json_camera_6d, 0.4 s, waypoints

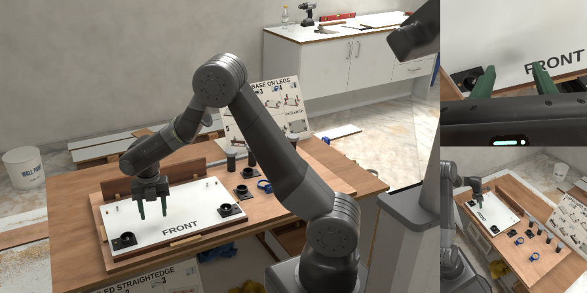R -208 209 1214, 3 88 47, 98 -12 16, 56. Base. Camera 1671, -3 -88 -48
{"arm": {"position": [-0.208, 0.209, 1.214], "rotation": [-0.202, -0.459, 0.865, 0.979, -0.121, 0.164], "gripper": 0.056}, "base": [0.000, 0.000, 0.000]}

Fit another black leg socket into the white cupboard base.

{"arm": {"position": [-0.114, 0.172, 1.272], "rotation": [0.258, -0.470, 0.844, 0.966, 0.099, -0.241], "gripper": 0.056}, "base": [0.000, 0.000, 0.000]}
